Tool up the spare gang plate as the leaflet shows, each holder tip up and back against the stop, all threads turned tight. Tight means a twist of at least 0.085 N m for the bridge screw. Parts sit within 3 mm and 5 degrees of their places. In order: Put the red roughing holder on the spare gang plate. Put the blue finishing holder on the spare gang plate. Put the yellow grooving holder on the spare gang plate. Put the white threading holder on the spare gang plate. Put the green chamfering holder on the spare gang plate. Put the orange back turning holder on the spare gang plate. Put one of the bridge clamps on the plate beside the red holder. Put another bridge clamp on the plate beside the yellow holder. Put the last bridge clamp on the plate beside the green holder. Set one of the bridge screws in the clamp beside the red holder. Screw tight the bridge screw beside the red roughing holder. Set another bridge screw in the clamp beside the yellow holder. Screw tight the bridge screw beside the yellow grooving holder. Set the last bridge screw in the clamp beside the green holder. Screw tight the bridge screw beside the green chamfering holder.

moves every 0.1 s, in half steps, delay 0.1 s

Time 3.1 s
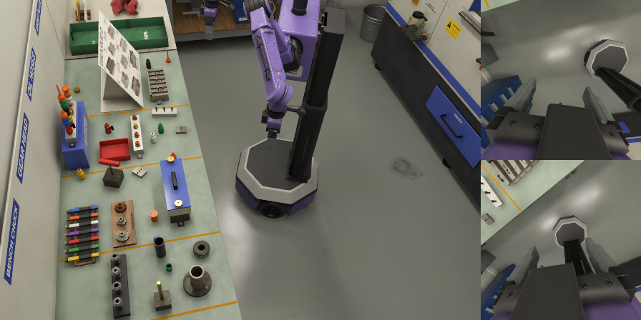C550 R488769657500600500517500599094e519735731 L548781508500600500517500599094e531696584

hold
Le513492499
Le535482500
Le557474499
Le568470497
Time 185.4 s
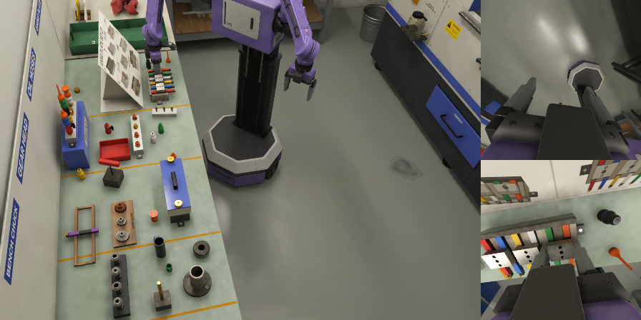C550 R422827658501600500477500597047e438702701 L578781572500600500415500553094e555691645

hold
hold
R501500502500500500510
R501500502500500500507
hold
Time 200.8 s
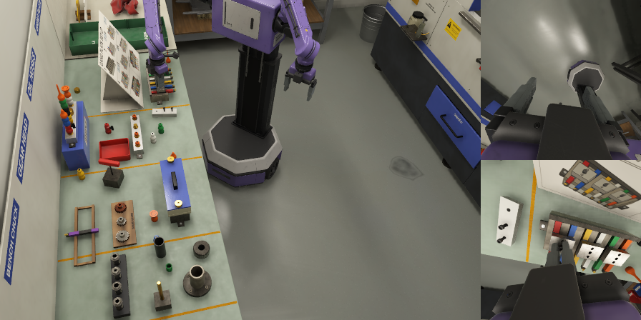C550 R429823627500600500447500584009e424720695 L579781573500600500415500553094e555691645

R500500500501662502500
R500500500501662502500e563464465
R500500500500656500500
R500500500500614500500
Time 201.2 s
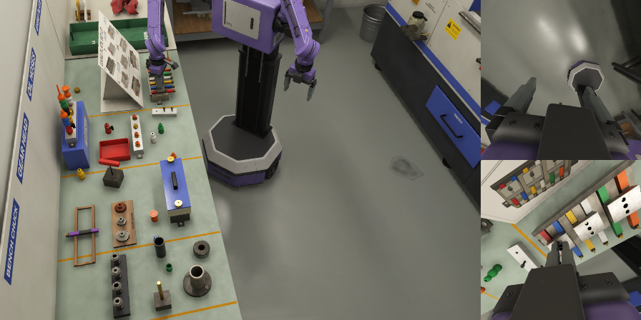C550 R429823627500600500532500595009e433713690 L579781572500600500415500553094e555691645

R500500500500566500500
hold
hold
hold
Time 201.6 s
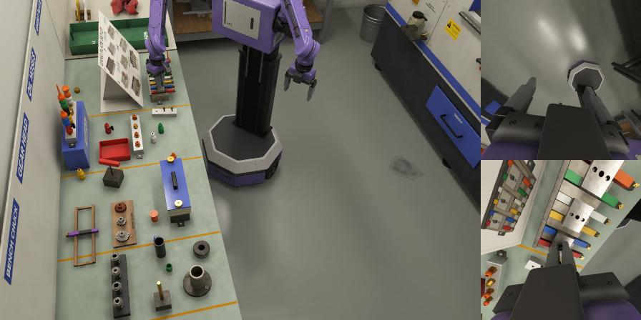C550 R429823627500600500566500575009e439710687 L579781572500600500415500553094e555691645

hold
R500498500500450500515
R500496500500400500500e456520524
R500496500500358500500
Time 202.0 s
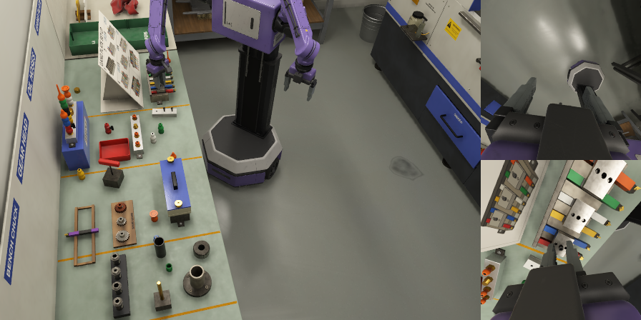C550 R429823627500600500557500582024e438710687 L579781572500600500415500553094e555691645

R498496501500344500500
R498498501500338500500e437540535
R499498498500338500500
R499498498500338500500e440550533
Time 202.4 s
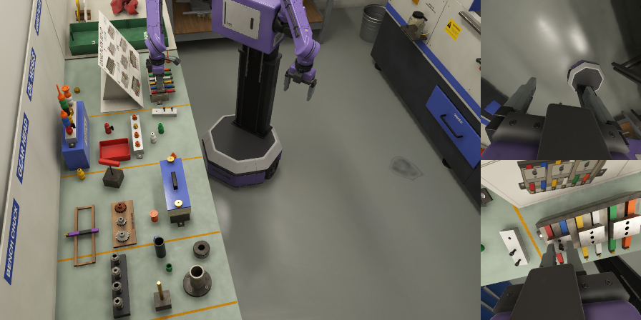C550 R429822627500600501477499597024e429715692 L579781573500600500415500553094e555691645

R497498499500338500500
R498500501499338498500
R498500501500338500500e455550526
R500500500500338500500
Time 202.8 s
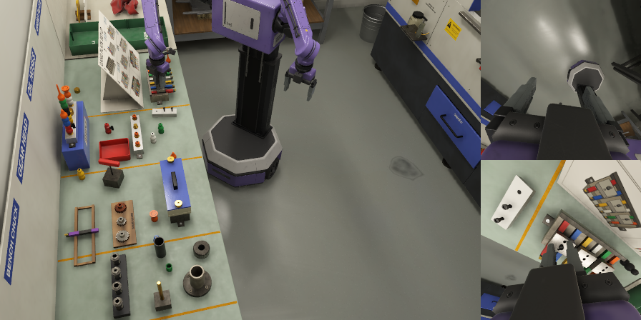C550 R429822627500600500410500543024e421723697 L579781572500600500415500553094e555692645

R500500500500336500500
R500500500500336500500e469550518
R500500500500336500500
R500500500499338498500
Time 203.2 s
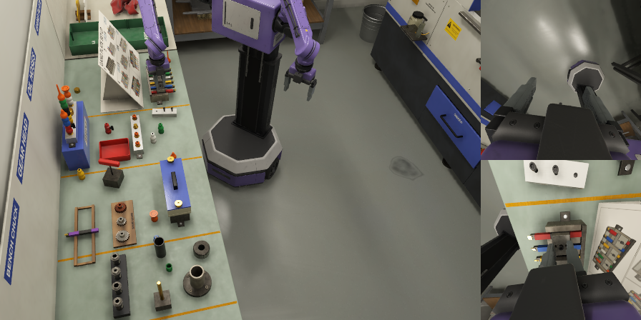C550 R429822627500600500410500456024e415730701 L579781572500600500415500553094e555691645

R500500500499338498500e479546515
R500500500500338500500
R500500500500336500500
R500500500500336500500e485540511
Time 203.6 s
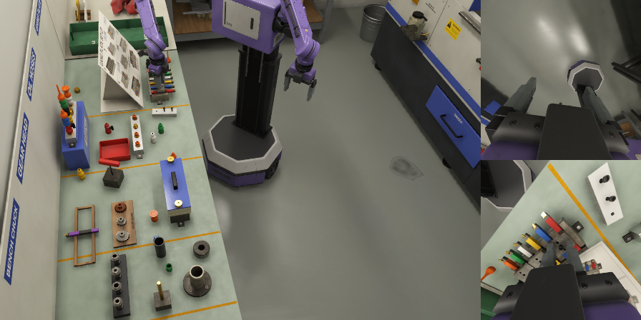C550 R429822627500600500478500402024e411737703 L579781573500600500415500553094e555692645

R500500500500336500500
R500500500499338498500
R498500501499338498500e489538509
R500502500499338498500
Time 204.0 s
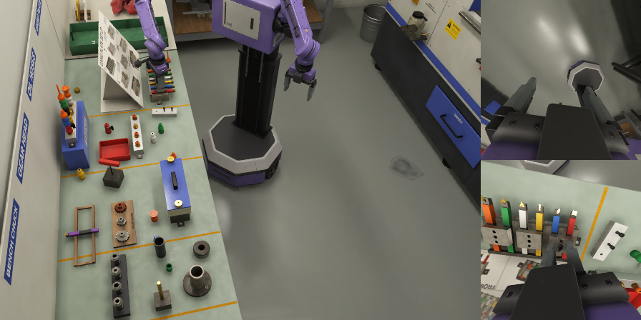C550 R429822627500600500563500422024e409743704 L579781572500600500415500553094e555692645

R500504500500336500500
R500504500500336500500e494534506
R500504500500344500500
R500502500499386498500
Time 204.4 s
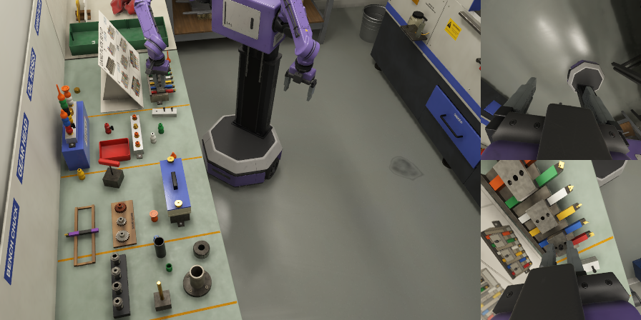C550 R429823627500600501600500500024e408749705 L579781572500600500415500553094e555691645

R500502500
hold
R500500500500492500500
hold
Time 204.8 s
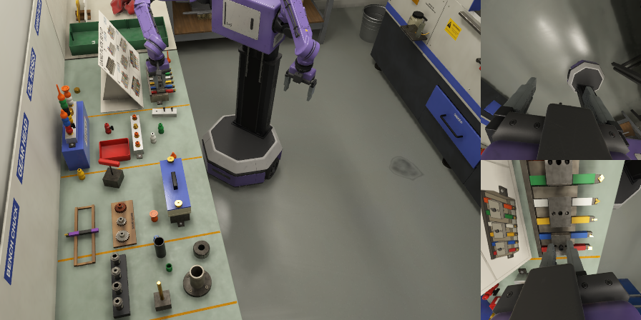C550 R429823627501600501593499538024e407752706 L579781573500600500415500553094e555692645

hold
hold
R501500502500550500476e500496500
R501500502500600500500
R500500500500640500500
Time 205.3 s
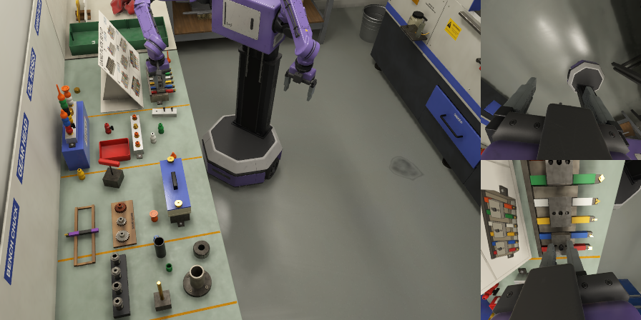C550 R429823627500600501594499534019e407751706 L579781572500600500415500553094e555692645

R500500500501656502500e504474495
R500500500501660502500
R500502500501664502500
R500502500500664500500e509464495
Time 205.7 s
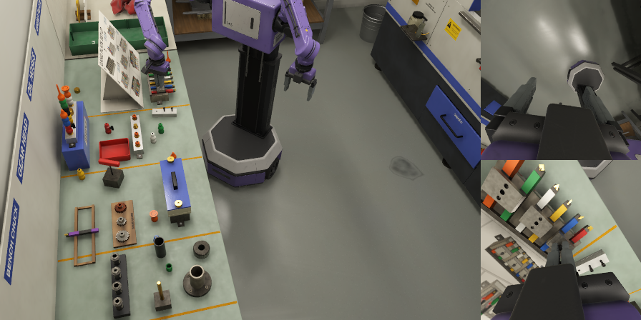C550 R429823627500600500590500457008e408747705 L579781573500600500415500553094e555691645

R500502500500664500500
R500502500500664500500e511468491
R500502500501664502500
R500502500501664502500e513466490
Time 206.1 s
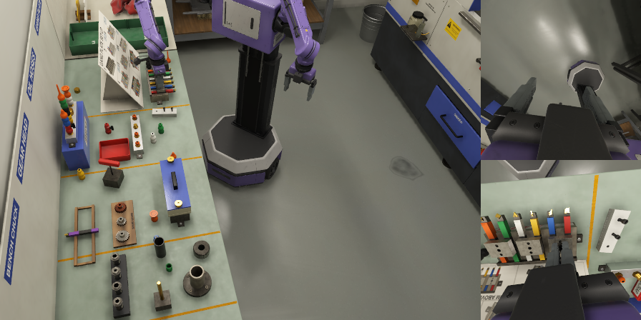C550 R429823627500600500522500403008e410741704 L579781573500600500415500553094e555691645

R500502500501662502500
R500502500500662500500
R500502500500664500500e521458485
R500502500500664500500
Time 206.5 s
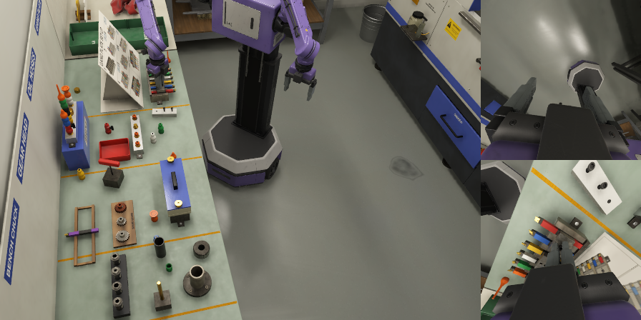C550 R429823627500600500438500421008e412735702 L579781573500600500415500553094e555691645

R500502500500664500500e527458482
R500502500500664500500
R500502500500664500500e534456478
R499502498500664500500
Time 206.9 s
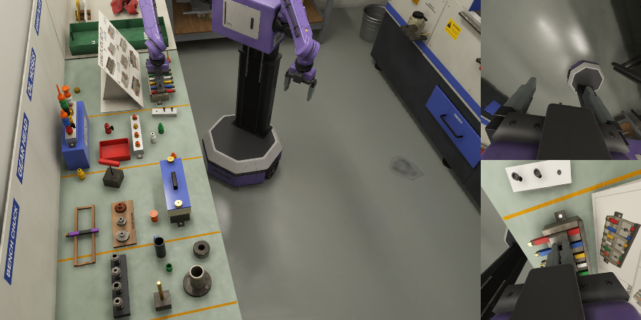C550 R429823627500600500400500500008e416728700 L579781573500600500415500553094e555691645

R499502498500662500500e540456474
R499502498500662500500
R499502498500662500500e550456471
R500502500500664500500
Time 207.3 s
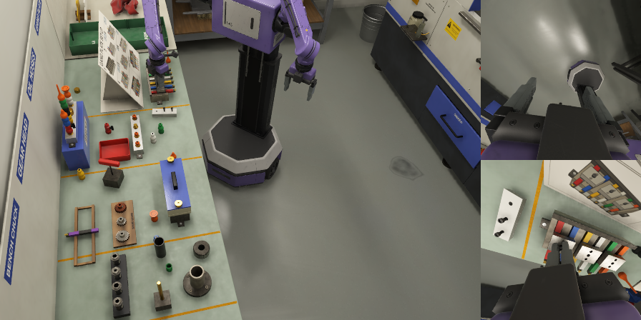C550 R429823627500600500437500578008e423721696 L579781573500600500415500553094e555691645

R500502500501664502500e558460468
R500502500501664502500
R500502500501656502500
R500500500500614500500
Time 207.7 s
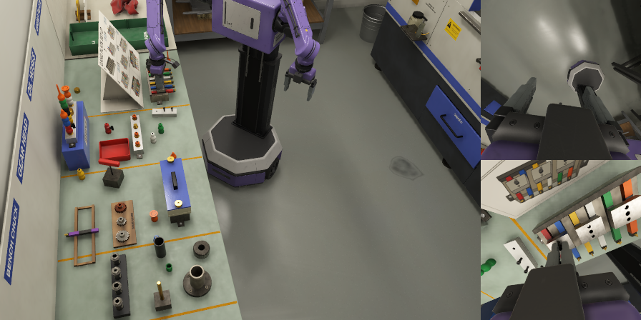C550 R429823627500600500522500598008e432714691 L579781573500600500415500553094e555691645

hold
R500500500500526500500
hold
hold
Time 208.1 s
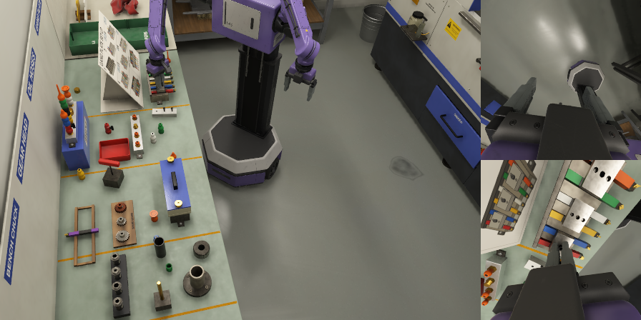C550 R429823627500600500566500576008e438711688 L579781572500600500415500553094e555691645

hold
R500500500500450500516e475512512
R500498500500400500500
R500498500500360500500e439532531
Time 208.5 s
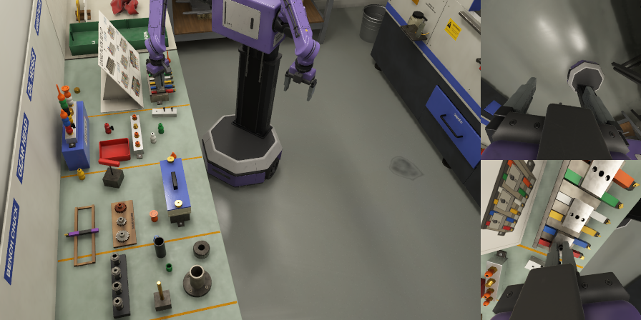C550 R429823627500600500563500578024e437711688 L579781572500600500415500553094e555691645

R497496499500344500500
R497496499500338500500
R498498501500338500500e440546533
R500498500500338500500
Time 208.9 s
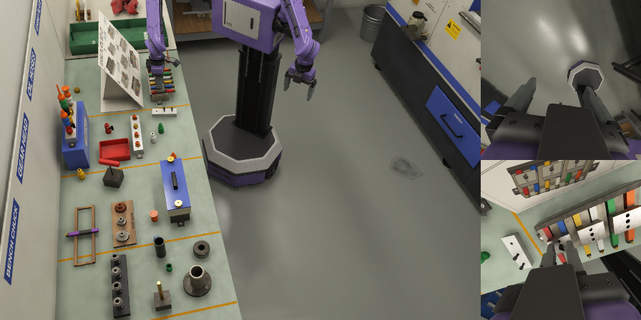C550 R429823627500600501488499599024e428716693 L578781572500600500415500553094e555691645

R500500500500338500500
R499500498499338498500e452552528
R500500500499336498500
R500500500500336500500e460552523
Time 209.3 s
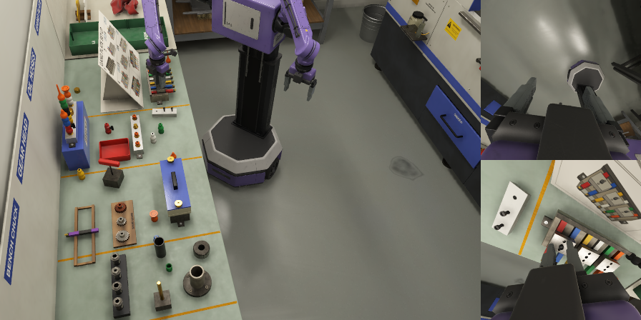C550 R429822627500600500415500552024e420723697 L579781572500600500415500553094e555692645

R498500501500336500500
R500500500500338500500e471548517
R497500499500338500500
R500500500500338500500e477546516
